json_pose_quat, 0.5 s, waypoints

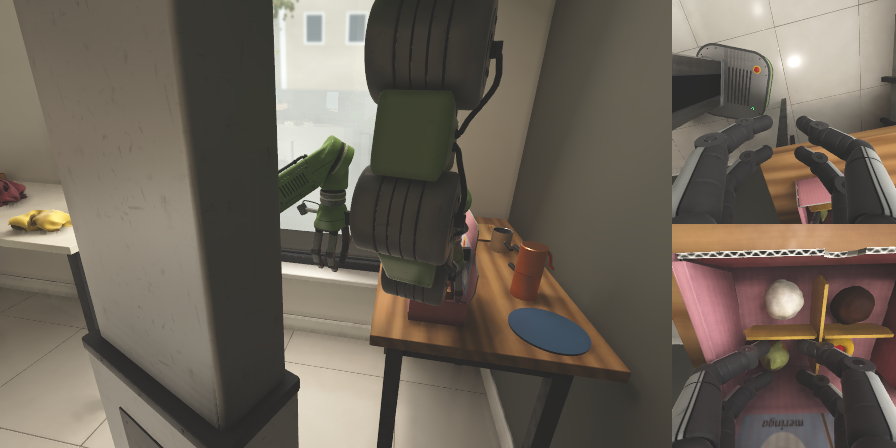R 477 -167 842, 5 -11 -99, 92 39 0, 26, tips 18 -21 146, 18 21 146, -18 20 146, -18 -20 146. L 323 82 929, 0 0 -100, 99 16 0, 23, tips 18 20 146, 18 -20 146, -18 -20 147, -18 20 147. Base. Camera -296 -334 1308, 78 51 -35, 56 -83 3
{"right": {"position": [0.477, -0.167, 0.842], "rotation": [0.052, 0.550, 0.833, -0.032], "gripper": 0.026, "thumb": [0.018, -0.021, 0.146], "index": [0.018, 0.021, 0.146], "middle": [-0.018, 0.020, 0.146], "ring": [-0.018, -0.020, 0.146]}, "left": {"position": [0.323, 0.082, 0.929], "rotation": [0.000, 0.650, 0.760, -0.003], "gripper": 0.023, "thumb": [0.018, 0.020, 0.146], "index": [0.018, -0.020, 0.146], "middle": [-0.018, -0.020, 0.147], "ring": [-0.018, 0.020, 0.147]}, "base": [0.000, 0.000, 0.000]}

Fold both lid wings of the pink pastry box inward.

{"right": {"position": [0.474, -0.163, 0.872], "rotation": [0.054, 0.550, 0.833, -0.032], "middle": [-0.018, 0.021, 0.146], "ring": [-0.018, -0.021, 0.146]}, "left": {"position": [0.323, 0.081, 0.929], "rotation": [0.000, 0.650, 0.760, -0.001]}}
